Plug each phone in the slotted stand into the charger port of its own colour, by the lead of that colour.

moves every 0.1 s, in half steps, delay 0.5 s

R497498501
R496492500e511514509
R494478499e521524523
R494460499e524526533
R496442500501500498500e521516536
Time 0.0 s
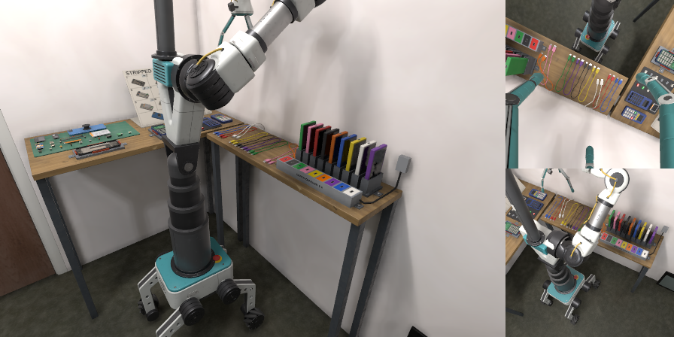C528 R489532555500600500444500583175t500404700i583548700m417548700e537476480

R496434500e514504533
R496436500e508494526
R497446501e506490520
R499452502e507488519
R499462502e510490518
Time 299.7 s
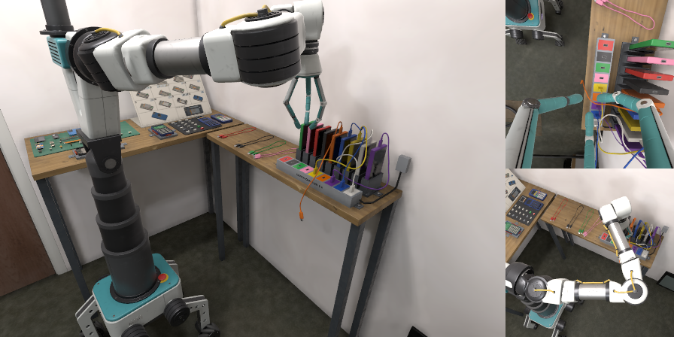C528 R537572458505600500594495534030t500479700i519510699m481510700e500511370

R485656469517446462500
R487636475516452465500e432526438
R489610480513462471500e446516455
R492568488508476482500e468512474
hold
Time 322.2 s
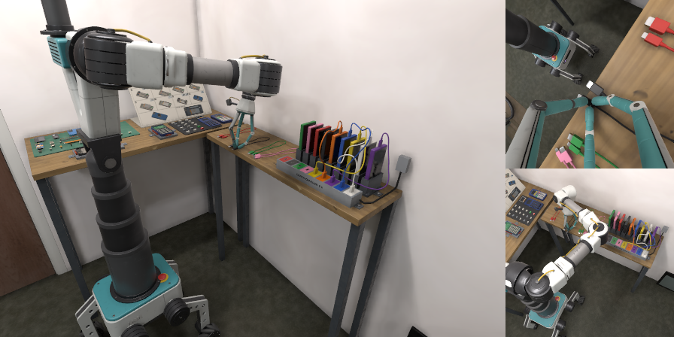C528 R482621537477595480572530563008t500490699i509505699m490505700e505535461

R487500490521500474500t500500501i500500501e518486464
R487500490521500472500
R488500492521500472500t500500501
R488500492521500472500m501501500
R488500492521500472500
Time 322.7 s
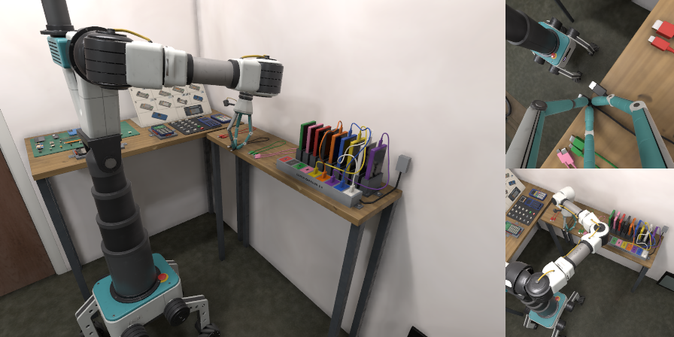C528 R481621535482597483572524565008t500490699i509505699m491505699e506535458

R490498493521500474500t500500499
Rt500501499
R496498498
hold
hold
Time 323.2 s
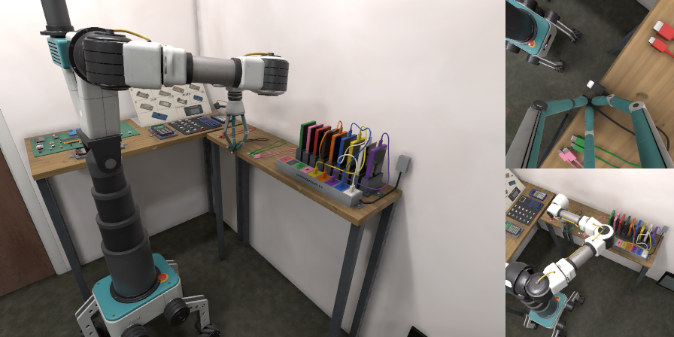C528 R480621535502600498575499566009t500489700i509506700m491505700e509533451

hold
Rt500502500
Rt500501500i494497499m504497500
hold
Rm505497500
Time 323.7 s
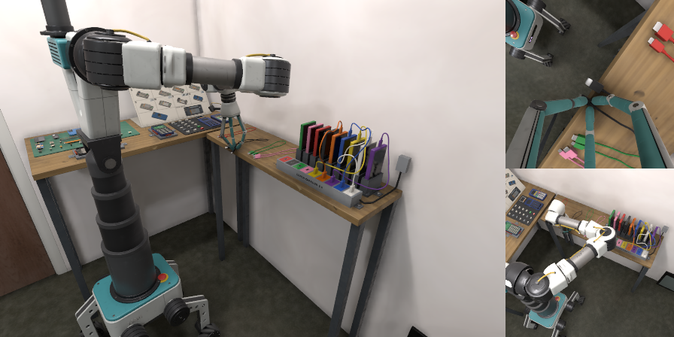C528 R480621535509599504574490566009t500489700i509506700m491506700e510533449

Rt500507498i494496497m506496497
Rt500510497i491494496m509495496
hold
hold
R497500501
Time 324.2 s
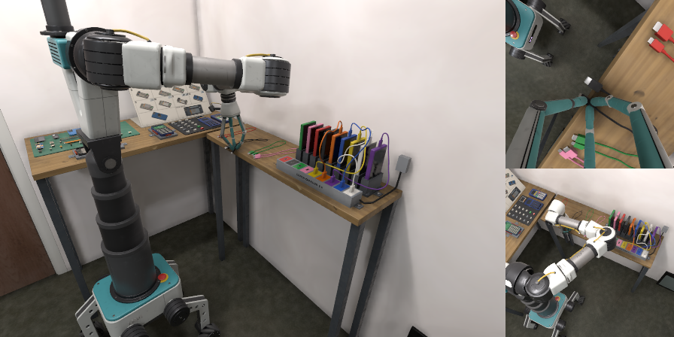C528 R480621535509599504574490566006t500488700i506504700m493504700e510533449

hold
hold
hold
hold
R493494497
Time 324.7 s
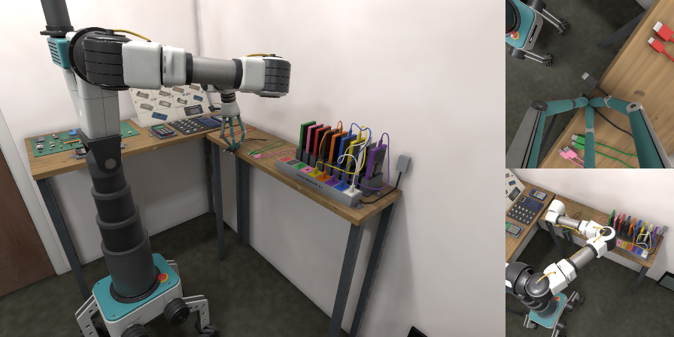C528 R480621534509599504574490566002t500490699i505503699m495503699e510533449

R484486491
R476472485
R472456480
R470442480
R470432480
R475438482e507462490
R483458488e503476493
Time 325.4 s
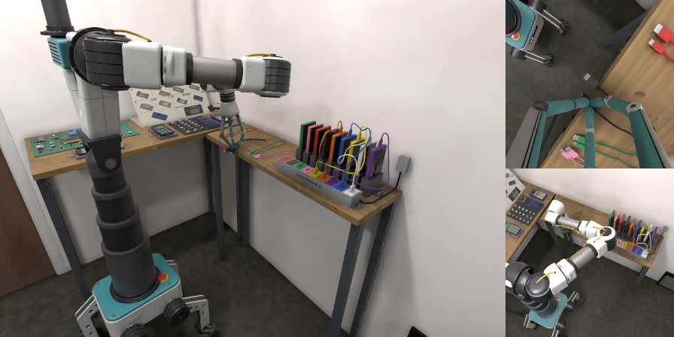C528 R478620533509599504574490566000t500492699i505503699m495503699e510532448

Re502486495
hold
hold
hold
hold
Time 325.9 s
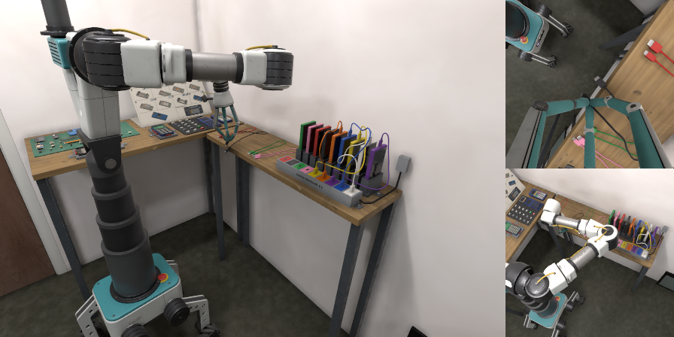C528 R473608529509599505574490566000t500492699i505503699m495503699e511526447

hold
hold
hold
hold
hold
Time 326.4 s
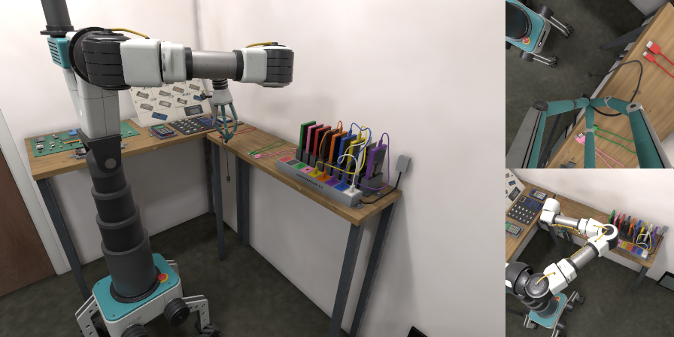C528 R473608529509599504574490566000t500492699i505503699m495503699e511526447

hold
hold
hold
hold
hold
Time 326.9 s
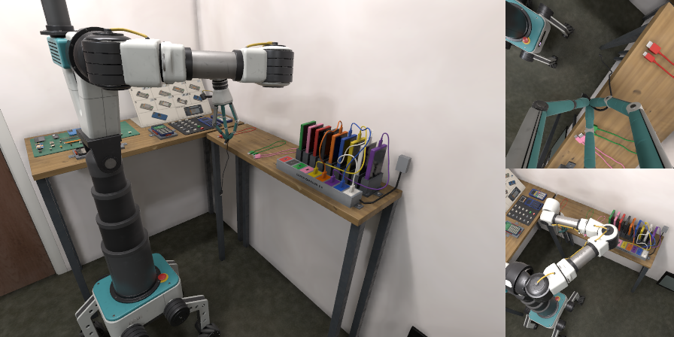C528 R473608529509599504574490566000t500492699i505503699m495503699e511526447

hold
hold
hold
hold
hold
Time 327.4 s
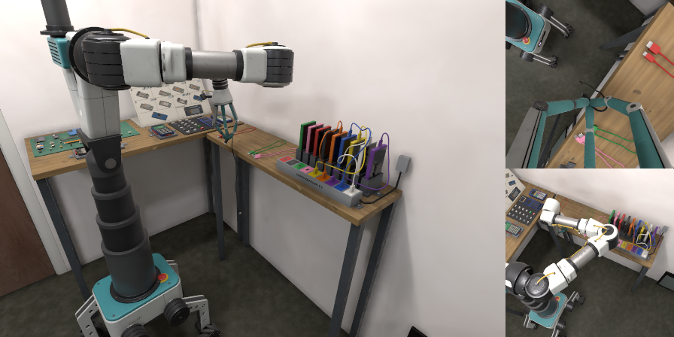C528 R473608529509599504574490566000t500492699i505503699m495503699e511526447

hold
hold
hold
hold
hold
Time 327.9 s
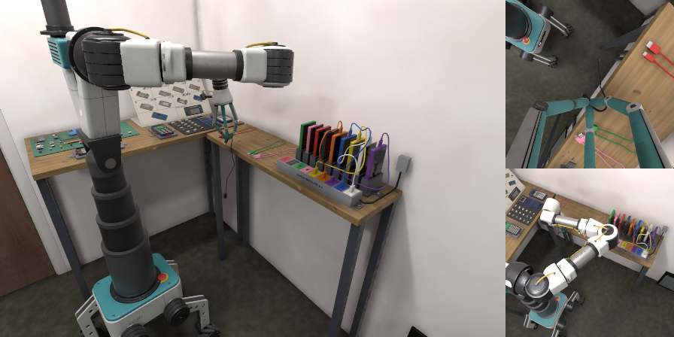C528 R473608529509599504574490566000t500492699i505503699m495503699e511526447

hold
hold
hold
hold
hold
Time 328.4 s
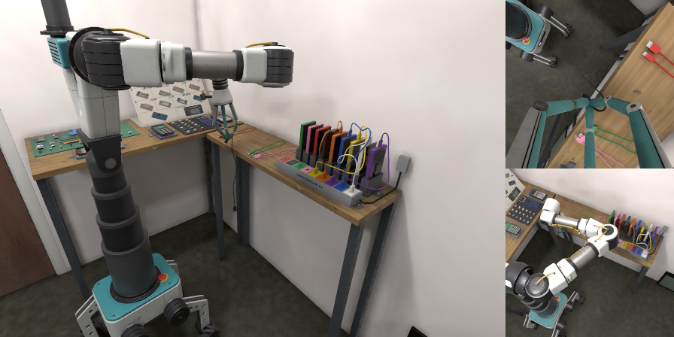C528 R473608529509599504574490566000t500492699i505503699m495503699e511526447

hold
hold
hold
hold
hold
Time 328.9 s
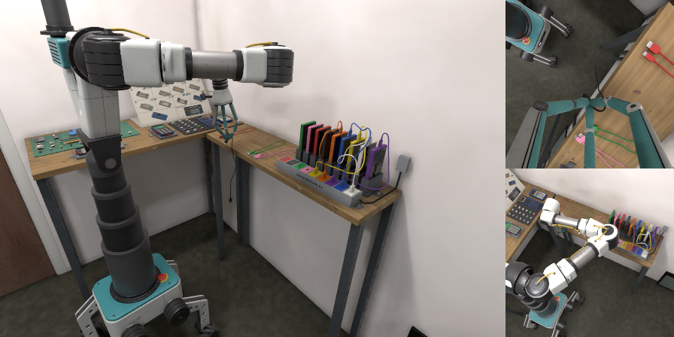C528 R473608529509599504574490566000t500492699i505503699m495503699e511526447

hold
hold
hold
hold
hold
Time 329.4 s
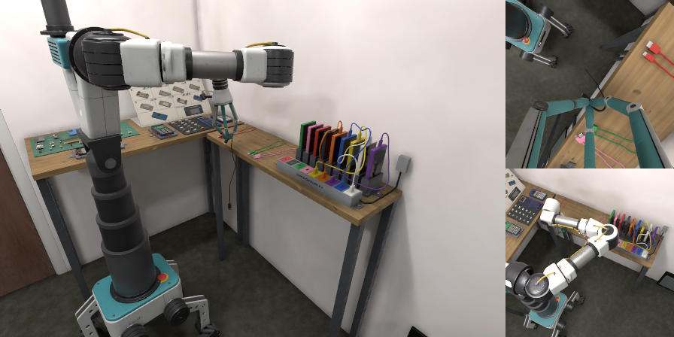C528 R473608529509599504574490566000t500492699i505503699m495503699e511526447

hold
hold
hold
hold
hold
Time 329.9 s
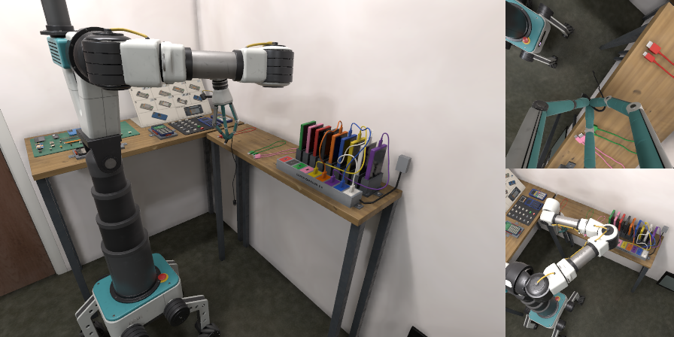C528 R473608529509599504574490566000t500492699i505503699m495503699e511526447

hold
hold
hold
hold
R495474478498508505500
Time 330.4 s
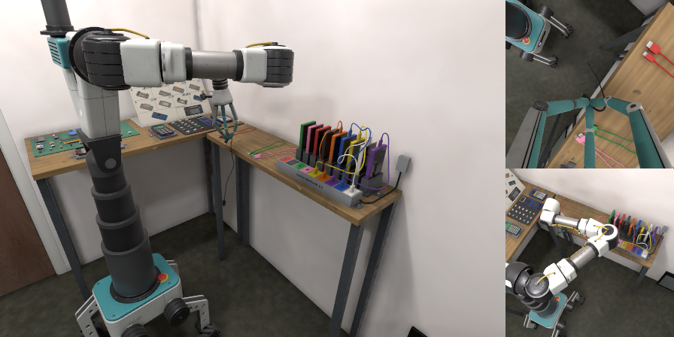C528 R473608529509599504574490566000t500492699i505503699m495503699e511526447

R496448452495518511500
R503420422493530516500
R513408403491538520500
R537410389493546516500
R561422381493552510500e511460356
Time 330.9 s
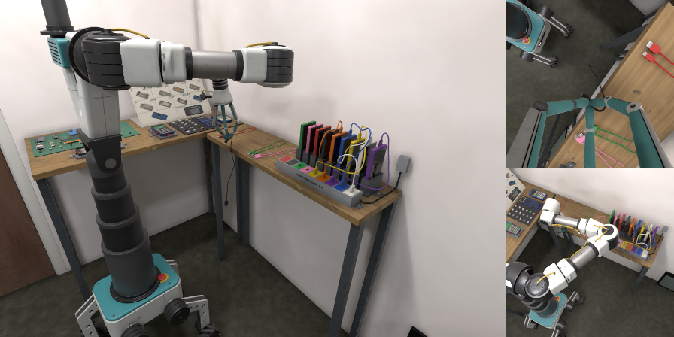C528 R473607529509600504575491566000t500492699i505503699m495503699e511526446

R581436376494554504500e502466347
R594446376495556502500e490474348
R599450378495556502500e480482350
R603452380494556499500e474488354
R603452380494554499500
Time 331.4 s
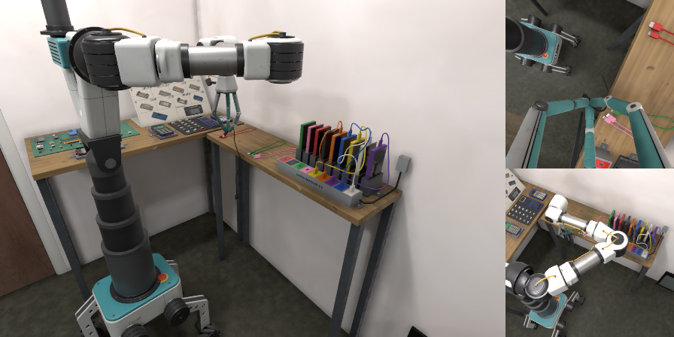C528 R478591509498600499590502543000t500492699i505503699m495503699e515518425

R601454379494554499500
R605454381494556499500
R608454389495558498500
R610458418492558488500
R607464452488556477500
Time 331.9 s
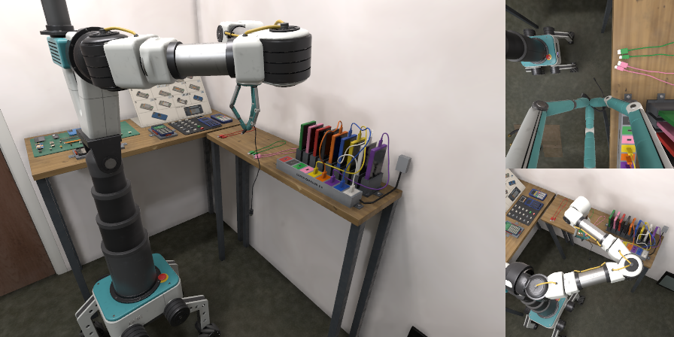C528 R499580483496600497600504504000t500492699i505503699m495503699e511513394

R602474498481554465500e518488543
R597482533474552455500e533482581
R593486560473550448500e541478618
R589490574473548448500e537466631
R586494577475542449500e527452633
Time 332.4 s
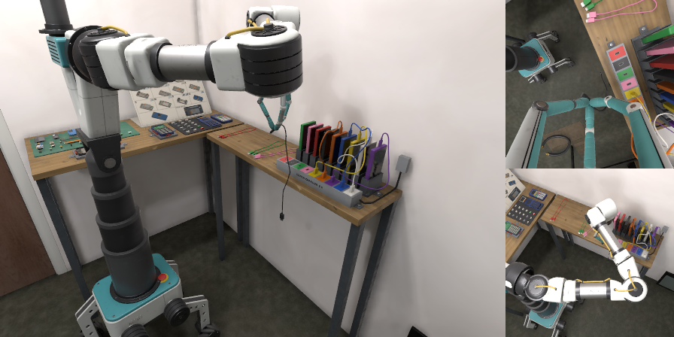C528 R522572462499600495593499463000t500492699i505503699m495503699e505513378

R583498573477538454500e516444633
R579502569480534458500e506440632
R575504567482530461500e498448635
R575504567483528464500e492468633
R572506564484526467500
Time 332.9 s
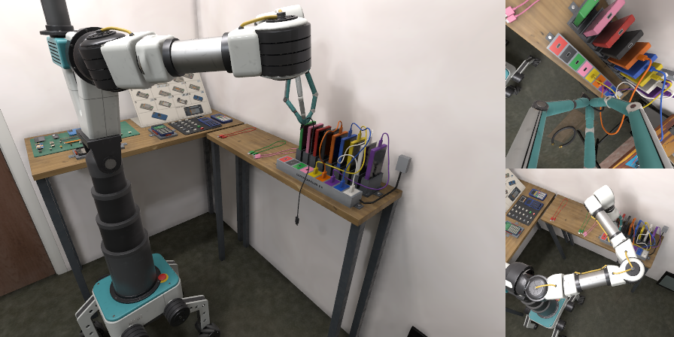C528 R544569471524593472568464437000t500492699i505503699m495503699e512507401

R555518549488520473500
R533530533493512481500
R515524516496506489500
hold
R499502502
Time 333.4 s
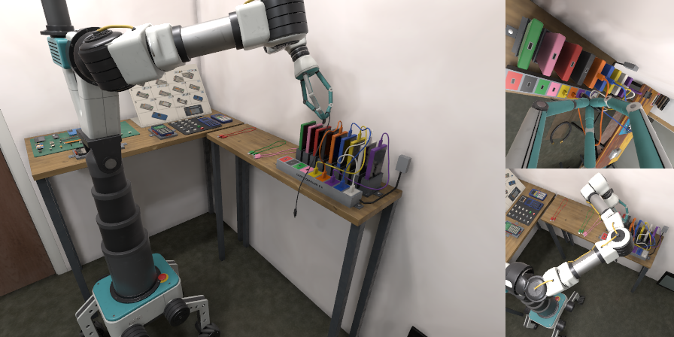C528 R562570484539579453540439431000t500492699i505503699m495503699e512498430

hold
hold
hold
R498504499500496504500
R498510499501492507500
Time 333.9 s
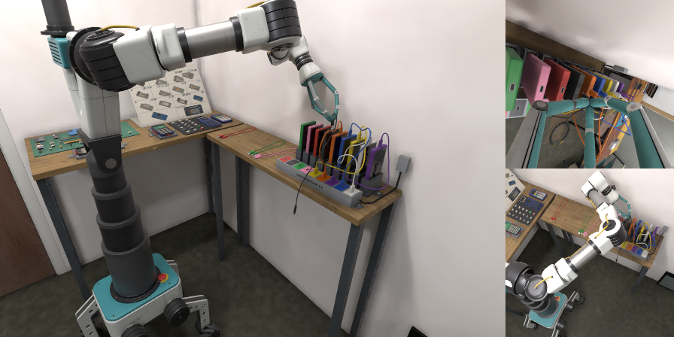C528 R567574488542574447531434431000t500492699i505503699m495503699e512501439

R498512499501492507500
R496512498
R496510500
R496508500
R497504501
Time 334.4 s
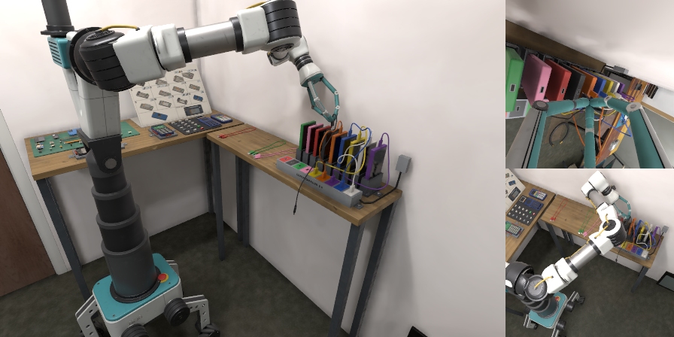C528 R567575488541575448533435432000t500492699i505503699m495503699e512502438

hold
hold
hold
R497506501
R497510503
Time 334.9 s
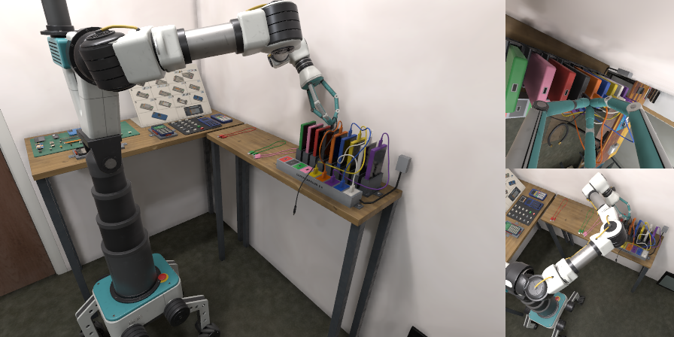C528 R567577488541576449536435432000t500493699i505504699m495504699e512503437

R497514503
R498516505
R498518504
R498518504
Ri492492497m508493496
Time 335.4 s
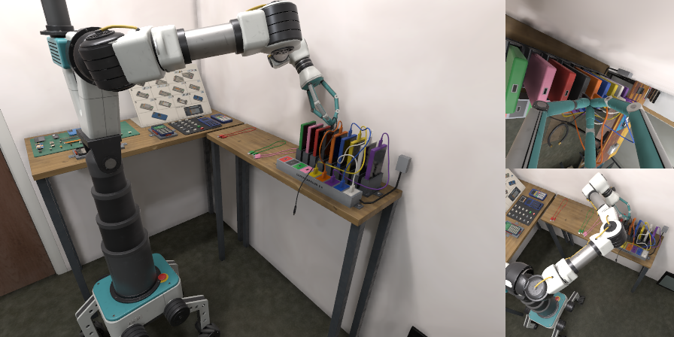C528 R567577488541576449535435432000t500494698i505504699m495504699e512503438

hold
R497514501
hold
R498514499
hold
